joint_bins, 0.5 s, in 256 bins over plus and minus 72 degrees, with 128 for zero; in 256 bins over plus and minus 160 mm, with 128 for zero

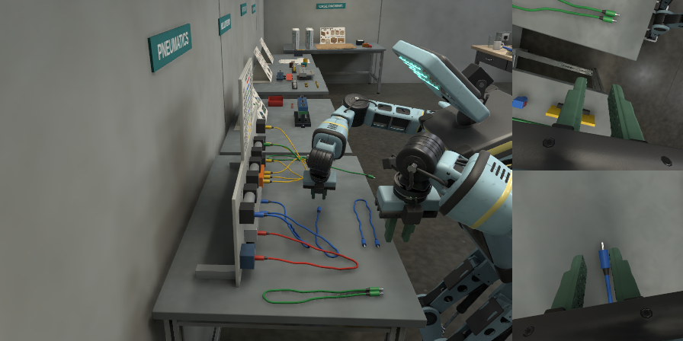R joints 128 17 -113 89 94 -99 164, 516 -168 69, -5 -49 -87, -99 11 -1, 27. L joints 153 78 -99 103 117 -106 -55, 407 416 277, 2 -25 -97, -100 -5 -1, 26. Torso joints 408. Base. Camera 655 1172 761, 6 -91 -40, -100 -6 -2

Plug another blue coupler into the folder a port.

126 128 127 127 128 129 131 62 128 128 128 128 128 128 128 59 128 128 128 128
